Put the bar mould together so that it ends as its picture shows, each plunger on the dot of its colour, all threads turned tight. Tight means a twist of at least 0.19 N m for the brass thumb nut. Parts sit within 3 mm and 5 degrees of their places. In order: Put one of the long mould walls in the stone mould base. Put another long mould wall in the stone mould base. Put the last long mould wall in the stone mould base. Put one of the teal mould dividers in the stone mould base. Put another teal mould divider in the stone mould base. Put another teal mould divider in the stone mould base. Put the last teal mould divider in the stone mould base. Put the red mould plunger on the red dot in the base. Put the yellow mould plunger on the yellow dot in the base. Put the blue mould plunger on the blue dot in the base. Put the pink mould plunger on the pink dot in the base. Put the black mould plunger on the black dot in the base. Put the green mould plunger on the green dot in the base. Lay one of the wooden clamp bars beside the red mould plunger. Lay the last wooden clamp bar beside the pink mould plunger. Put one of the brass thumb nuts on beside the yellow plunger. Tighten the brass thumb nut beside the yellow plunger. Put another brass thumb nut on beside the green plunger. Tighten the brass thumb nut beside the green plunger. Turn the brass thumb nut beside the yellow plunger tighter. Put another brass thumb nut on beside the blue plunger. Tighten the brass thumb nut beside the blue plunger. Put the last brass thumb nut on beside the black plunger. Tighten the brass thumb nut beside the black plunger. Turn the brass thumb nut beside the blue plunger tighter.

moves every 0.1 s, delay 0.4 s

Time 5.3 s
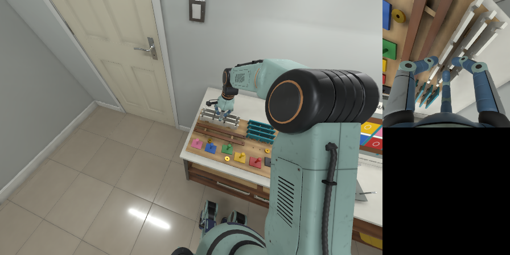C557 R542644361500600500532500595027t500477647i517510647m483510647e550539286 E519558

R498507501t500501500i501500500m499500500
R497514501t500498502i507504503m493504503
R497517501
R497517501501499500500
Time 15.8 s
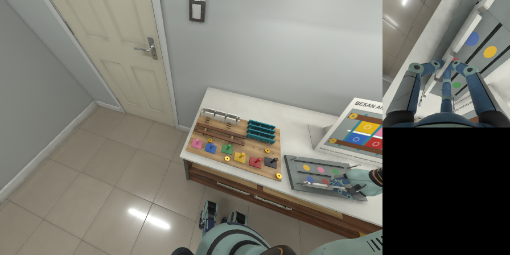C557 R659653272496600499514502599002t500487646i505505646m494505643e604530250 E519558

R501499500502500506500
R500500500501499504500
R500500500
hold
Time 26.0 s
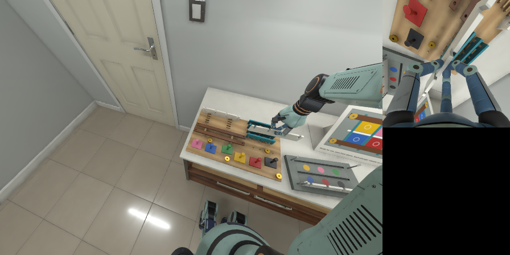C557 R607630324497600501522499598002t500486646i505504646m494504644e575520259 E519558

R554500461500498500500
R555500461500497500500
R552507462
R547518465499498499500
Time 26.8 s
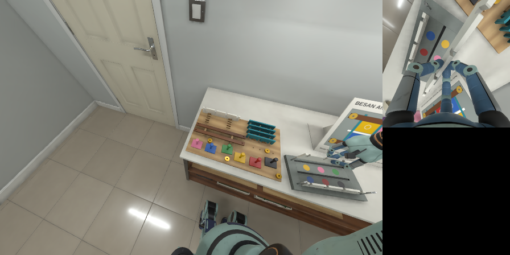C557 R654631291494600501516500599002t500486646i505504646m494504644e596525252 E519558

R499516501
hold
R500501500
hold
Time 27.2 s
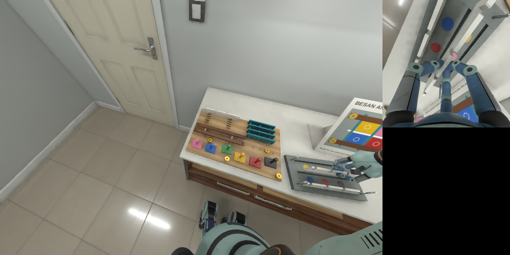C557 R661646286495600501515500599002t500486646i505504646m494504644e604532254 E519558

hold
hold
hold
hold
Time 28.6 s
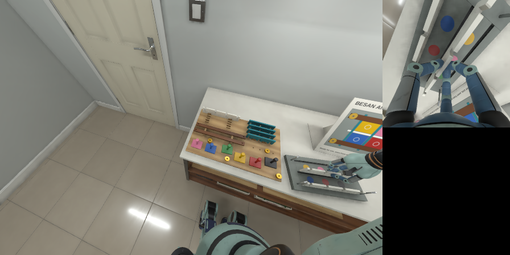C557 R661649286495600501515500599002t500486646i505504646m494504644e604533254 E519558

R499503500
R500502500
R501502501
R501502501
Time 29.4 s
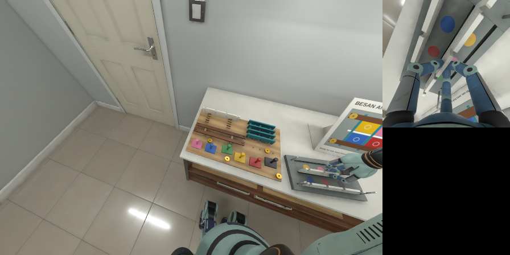C557 R661651287495600498514502599002t500486646i505504646m494504644e605534256 E519558

R498505501499500497500
R498504501
R499503501500500499500
hold
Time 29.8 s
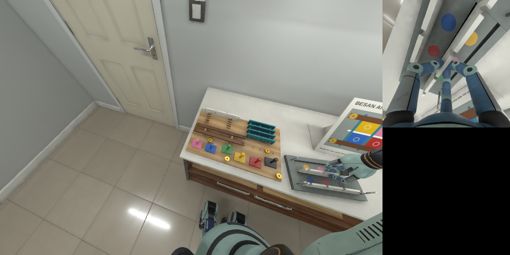C557 R661653286497600498514502599002t500486646i505504646m494504644e605534256 E519558

hold
R500500500t500517491i481488485m519489486
Rt500506497i493496495m507496496
R500499500t500499500i501500500m499500500
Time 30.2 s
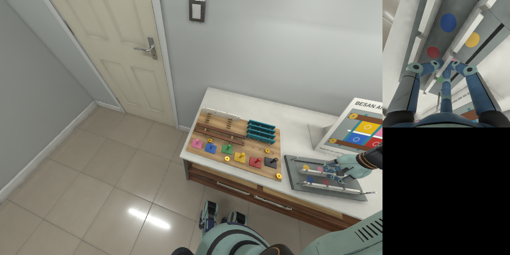C557 R661654287500600497514503599002t500486646i505504646m494504644e605534257 E519558

R500495501t500497500i502501500m497501500
R499483501t500496500i504502500m496502500
R496471503t500495500i509504500m493503501
R484463512m493503501
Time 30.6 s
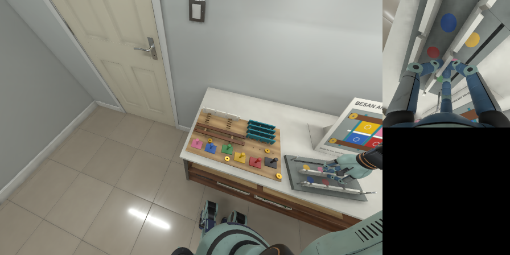C557 R661654286500600497514503599005t500484646i506505646m493505645e604534256 E519558

R471464524500501500500t500501500m495503501
R459476534500502500500i503501501m497502501
R451491540500503501500
R448499543
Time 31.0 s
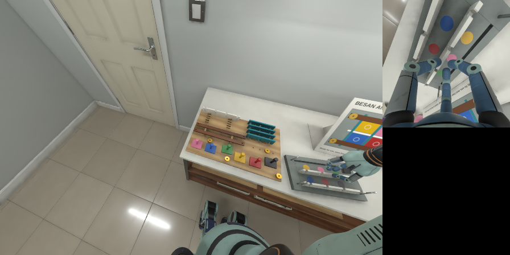C557 R658643289500600498514502599019t500479646i513508646m487507646e599529255 E519558

R449501542501502500500
R448500542501503500500
R448500542501503501500
R448501543501502501500
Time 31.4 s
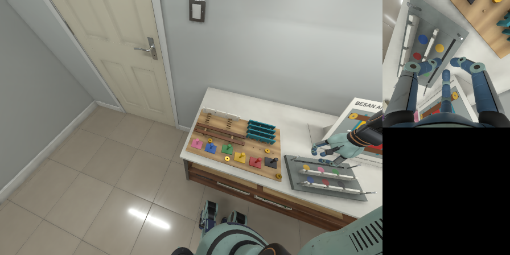C557 R638637305500600497517503599021t500481646i516509647m484509646e587524258 E519558

R449501543501502501500
R449500542501502501500
R449500541501502501500
R448501542501503501500
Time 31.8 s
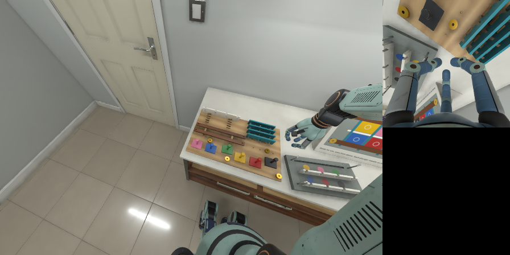C557 R616637322500600498521502598021t500481646i516509647m484509646e578524264 E519558

R449501542501503501500
R448500543501502500500
R449500542501502500500
R449501541501502501500
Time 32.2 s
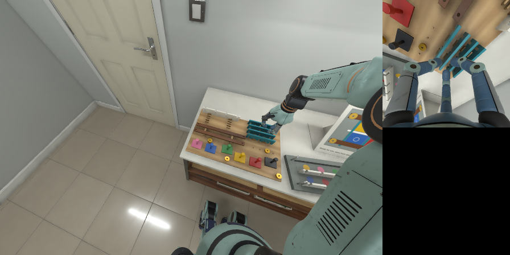C557 R593637340500600498524502597021t500481646i516509647m484509646e571527272 E519558

R448501542501502501500
R448501542501503501500
R451504540
R461513532501502500500
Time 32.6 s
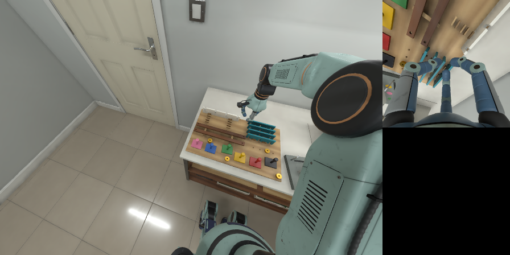C557 R571637358500600499528501596021t500481646i516509647m484509646e562535282 E519558

R471522524
R486523512
R497518504
R501510500
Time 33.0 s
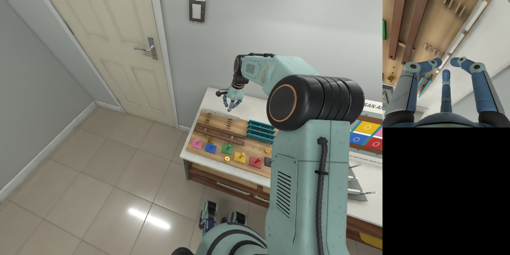C557 R550639374500600499531501595021t500481646i516509647m484509646e553549293 E519558

hold
hold
hold
hold
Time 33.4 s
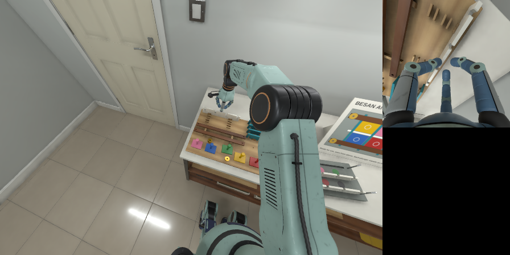C557 R546647377500600499532501595021t500481646i516509647m484509646e551555296 E519558

R500509500
R500517500
R500519500
R500515500
R500508499
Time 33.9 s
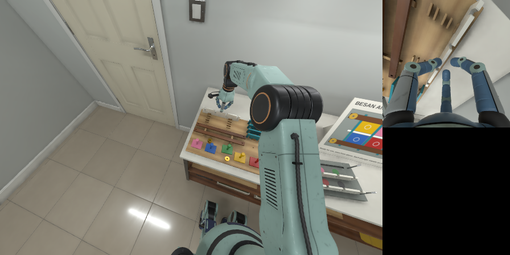C557 R546647378500600500532500595021t500481646i516509647m484509646e551555297 E519558

hold
hold
hold
Rt500504500i495497499m504498500
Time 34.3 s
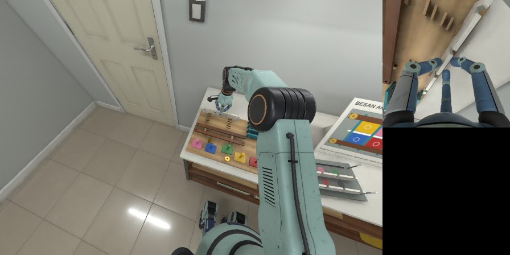C557 R546655377500600499532500595021t500481646i516509647m484509646e551558298 E519558

hold
Rt500504500i495497500m504497500
Rt500504500i496498500m504497500
Rt500499500i496497500m504497500
Ri495497500m501500500
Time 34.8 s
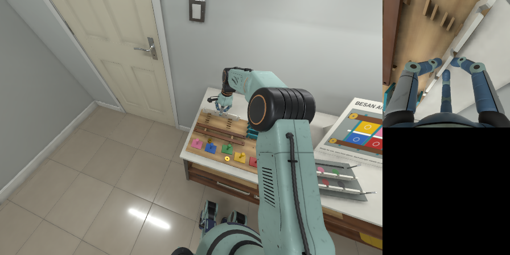C557 R546655377500600500532500595017t500483646i514508647m486508647e551558298 E519558

Ri495496499
Ri494496499
Rt500509496i489493493m511493494
Rt500518491i480488484m522487485
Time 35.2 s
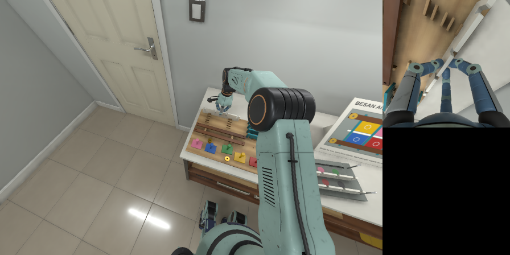C557 R546654377500600500532500595011t500484647i510506647m490506647e551558298 E519558

R500498500t500524486i474484476m527484478
R500486500
R501470500t500522487i475485478
R503454498
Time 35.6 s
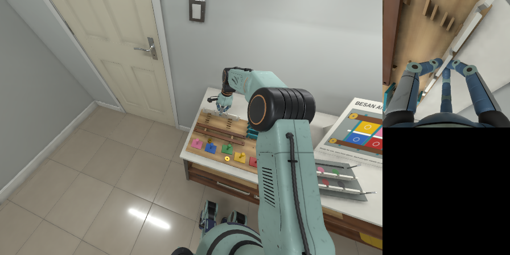C557 R546655377500600500532500595005t500484646i505504646m493504645e551558298 E519558

R509446494
R525456483500499501500
R542473472500498501500
R551488466500498500500
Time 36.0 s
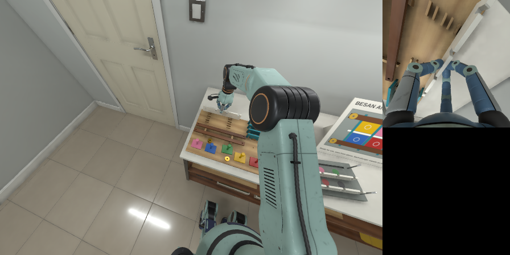C557 R546646377500600500531500595002t500486646i504504646m494504645e551552295 E519558

R554496464499498500500
R553499464499498500500
R553500464500497500500
R554500463500497500500
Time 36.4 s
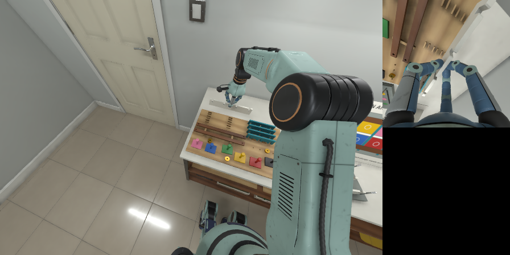C557 R560630369499600501530499595002t500486646i504504646m494504645e559538285 E519558

R555499463499498501500
R554499464499498501500
R555500464499498500500
R555500463500498499500
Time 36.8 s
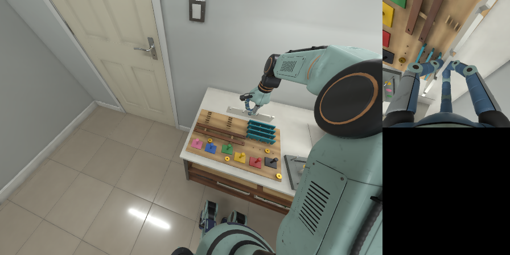C557 R583630353499600501526499597002t500486646i504504646m494504645e568529275 E519558

R554500463500498500500
R554499463499497500500
R555500463499497500500
R555500463
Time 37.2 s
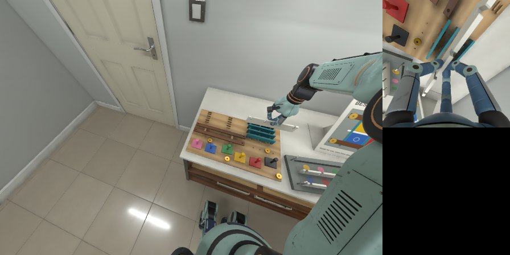C557 R607630338497600501523500597002t500486646i504504646m494504645e576526267 E519558

R554500464500498500500
R555500463
R553502464499498500500
R549513466499497500500
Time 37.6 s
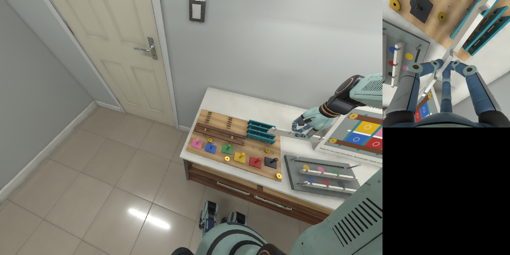C557 R630630322496600501519500598002t500486646i504504646m494504645e586526262 E519558

R542525472
R527535482
R511539492
R502532498
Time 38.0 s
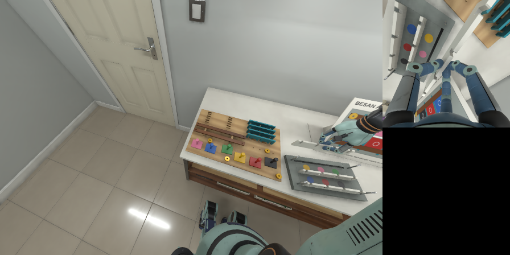C557 R654630307495600501516500599002t500486646i504504646m494504645e597530258 E519558

R500521500
R499510501
hold
hold
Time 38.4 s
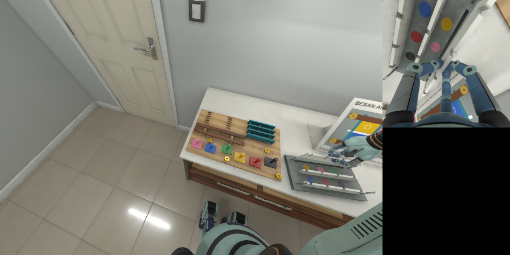C557 R663645300495600500515500599002t500486646i504504646m494504645e605538260 E519558

R500499500
hold
hold
R500501500499499500500
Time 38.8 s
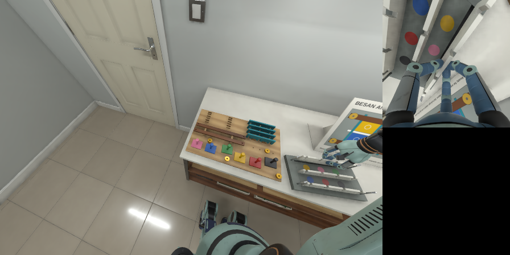C557 R663649301495600501515500599002t500486646i504504646m494504645e606539261 E519558

R499503500
R499504500498499500500
R499503500498499500500
R499502501
R500502501
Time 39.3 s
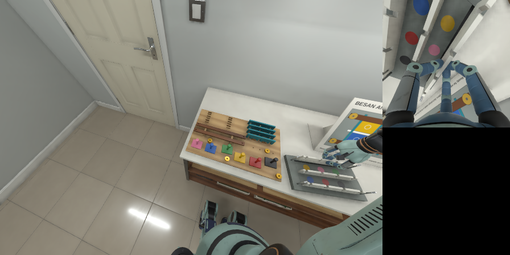C557 R663650301495600500514501599002t500486646i504504646m494504645e606539261 E519558

R501502501
R501502501
R502502500
R502502499
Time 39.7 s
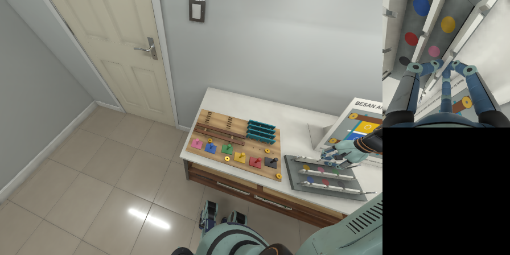C557 R663651301495600498513503599002t500486646i504504646m494504645e606540262 E519558

R501504499500500499500
R499505500500500497500
R499505501499500497500
R498504501499500498500
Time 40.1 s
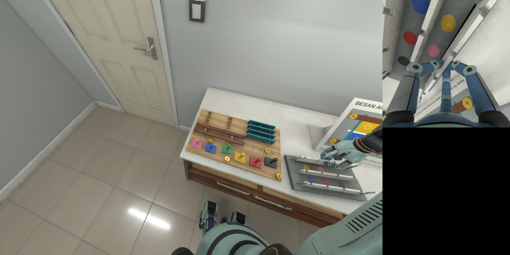C557 R664652301495600498513503599002t500486646i504504646m494504645e607541262 E519558

R499503500
hold
hold
hold
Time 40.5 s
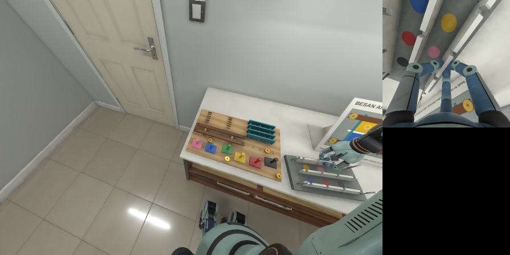C557 R663654301499600497514503599002t500486646i504504646m494504645e606541263 E519558

R500500500t500511494i487491490m513492491
Rt500500501i499500500m501500500
R500498500t500498500i502501500m498501500
R500495500t500496500i503502500m497502500
R500485500t500495499i509504500m494503500
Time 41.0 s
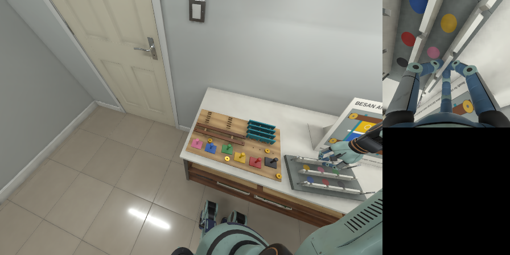C557 R663654301499600497514503599003t500486646i504504646m494504645e606541263 E519558

R497473502t500495500i509504500m493503501
R485464508500501500500t500499500m494503501
R471463515500502500500t500502500m496502501
R457475522501503500500
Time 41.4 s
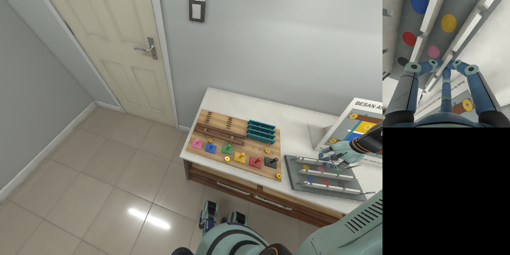C557 R663651301499600497514503599012t500481646i509506646m490506645e605539262 E519558

R447490527501504500500i501500500
R444499529500504500500
R444500529500504500500
R445500528501504501500
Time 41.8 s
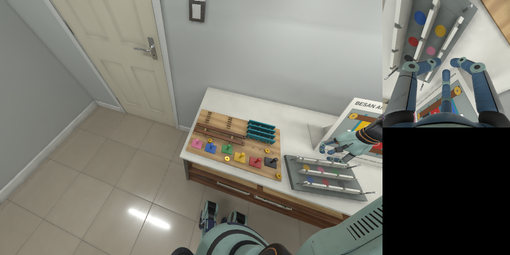C557 R652637306500600498516502599021t500480646i515509646m484509646e595530260 E519558

R444500528501504501500
R443500529501505500500
R444501529501505500500
R444502529501504501500
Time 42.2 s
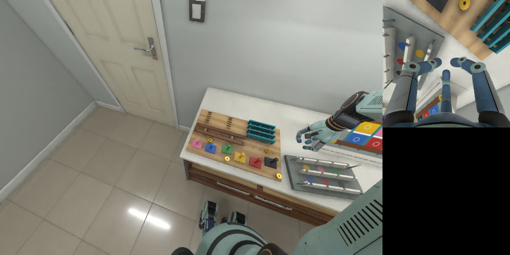C557 R627637318500600498522502597021t500481646i516509646m484509646e583525263 E519558

R448506526501503501500
R460517520501503501500
R477526512501502501500
R490525505
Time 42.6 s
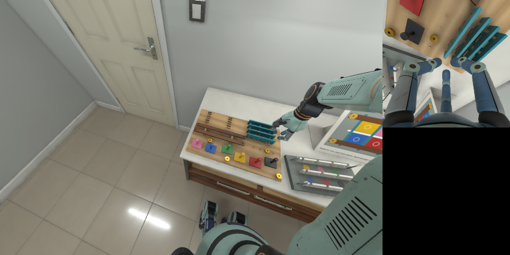C557 R603637330501600499529501596021t500481646i516509646m484509646e574524267 E519558

R498518501
R500509500
hold
hold
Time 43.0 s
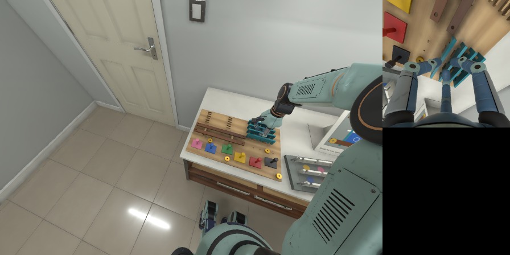C557 R591646336500600499532500595021t500481646i516509646m484509646e570528273 E519558

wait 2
R500509501
R500517502
R500519502
R500514500
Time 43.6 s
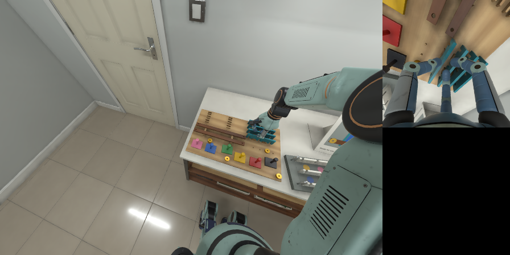C557 R591648336500600500532500595021t500481646i516509646m484509646e571529274 E519558

R500508499
R500503500
hold
hold
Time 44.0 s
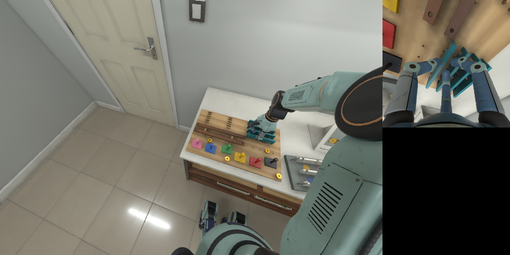C557 R591655337500600500532500595021t500481646i516509646m484509646e572533277 E519558

Rt500503500i497498500m504498500
hold
Rt500503500i496498500m504498500
Rt500503500i496498500m504497500
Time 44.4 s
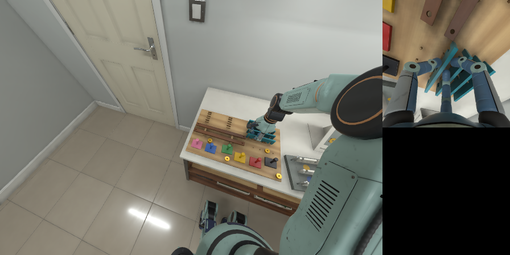C557 R591656337500600500532500595021t500481646i516509646m484509646e572533278 E519558

Rt500503500i496498500m504498500
Rt500499500i496498500m504497500
Rt500498500i496497500m500500499
Ri496497500m499500500
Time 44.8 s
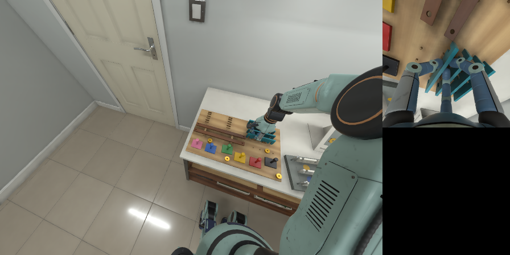C557 R591656337500600500532500595013t500484646i512507646m488507647e572533278 E519558

Ri495497500
Ri497498499m500499500
Rt500509496i489493492m511493493
Rt500517491i480488484m521488485
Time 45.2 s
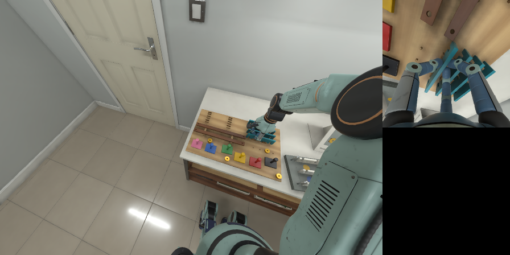C557 R591656337500600500532500595010t500483646i508505647m490506646e572533278 E519558

R500497500t500523487i475484477m526485479
R500485500i476485479
R501470500t500521488m524487481
R503454497500503500500
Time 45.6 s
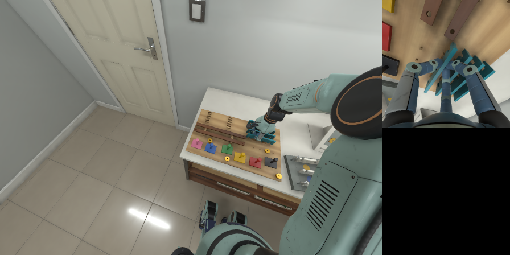C557 R591656337500600500532500595004t500484646i504503645m493504645e572533278 E519558

R508445492500507500500
R523456480500519500500
R537472467500532500500
R546487459500539501500
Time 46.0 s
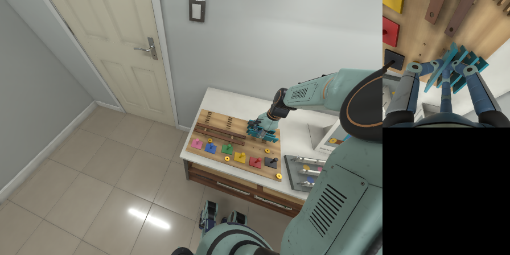C557 R591644336500600500533500594002t500485645i504504645m494504644e570527272 E519558

R548496458499540501500
R548500458499541500500
R549501457499541500500
R548502457499541500500
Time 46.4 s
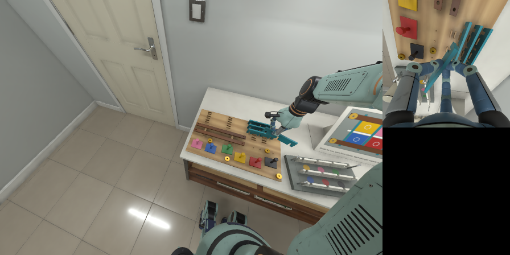C557 R605631324500600501568500573002t500485645i504504645m494504644e572519260 E519558

R547504458499540500500
R537514467500532499500
R525523478499521499500
R512523489499510499500
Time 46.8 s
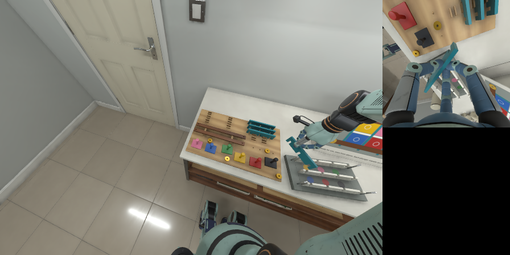C557 R626631306499600500598501520002t500485645i504504645m494504644e579518254 E519558

R504519497
R500510500
R500503500500500500500
hold
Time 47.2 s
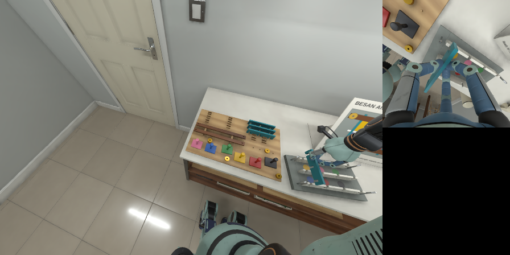C557 R638639296499600500599501486002t500485645i504504645m494504644e586521253 E519558

hold
hold
R501504501500499501500
R502508501499498502500
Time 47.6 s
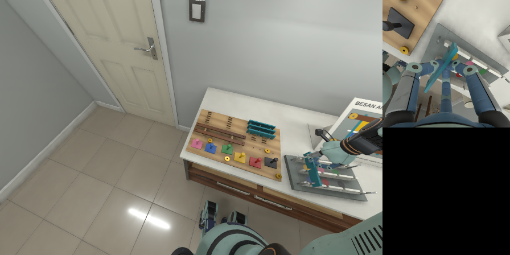C557 R638641296499600500599501485002t500485645i504504645m494504644e588522254 E519558

R501510500
R500511500
R500510500
R500510500
R500508500
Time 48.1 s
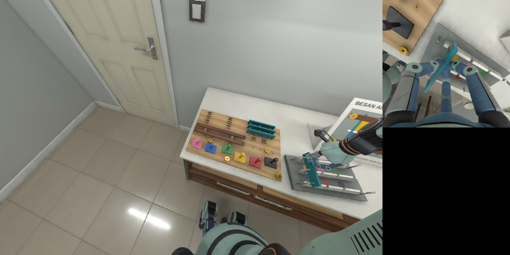C557 R639644296497600499599503487002t500485645i504504645m494504644e589524256 E519558

R500507500
R500507500
R500508500
R500509500
